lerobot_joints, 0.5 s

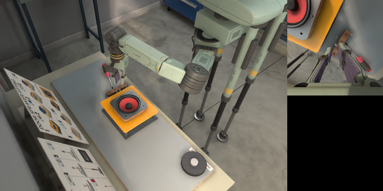R joints -37 109 76 108 69 97 -104, 647 -153 96, 2 1 -100, 49 -87 0, 19. Torso joints 607. Base. Camera 1057 568 921, -40 -52 -75, -79 61 0
{"j1.pos": -37.4, "j2.pos": 108.5, "j3.pos": 76.2, "j4.pos": 108.4, "j5.pos": 69.3, "j6.pos": 97.1, "j7.pos": -103.8, "grip.pos": 16, "t1.pos": 607.0, "forward.pos": 0.0, "left.pos": 0.0, "turn_left.pos": 0.0}

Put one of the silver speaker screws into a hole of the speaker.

{"j1.pos": -36.9, "j2.pos": 106.5, "j3.pos": 78.6, "j4.pos": 109.3, "j5.pos": 70.3, "j6.pos": 94.8, "j7.pos": -105.1, "grip.pos": 16, "t1.pos": 607.0, "forward.pos": -0.1, "left.pos": -0.1, "turn_left.pos": 0.0}
